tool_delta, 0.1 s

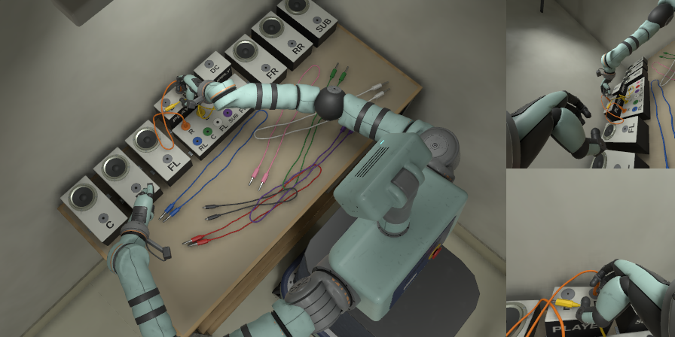R -220 1276 683, -58 80 -13, -31 -8 95, 12, tips 14 22 91, 15 57 92, 5 36 62. L -258 1190 344, 3 87 50, -4 50 -87, 12, tips 14 -22 90, 14 -57 91, 5 -37 62. Base. Camera 1421, 0 94 34, 100 0 0

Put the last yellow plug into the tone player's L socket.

R505498500507500485501t501499501i500500500m500500500 L500500500t500500500i500499500m500500499 B500500500
